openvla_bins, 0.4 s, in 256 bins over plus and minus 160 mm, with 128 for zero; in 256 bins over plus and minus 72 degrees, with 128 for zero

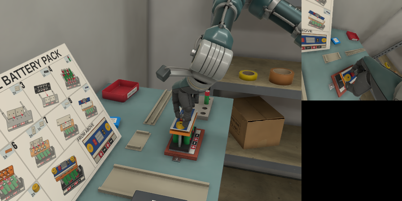R 82 46 824, -1 90 44, -29 -43 86, 21, tips 15 22 124, 15 72 126, 6 44 74, -10 41 64, -22 40 58. Base. Camera 517, 0 -90 -44

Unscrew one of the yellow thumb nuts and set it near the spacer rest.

127 132 129 128 128 128 46 128 132 128 128 125 128 128 128 128 128 128 129 129 127 129 128 128 128
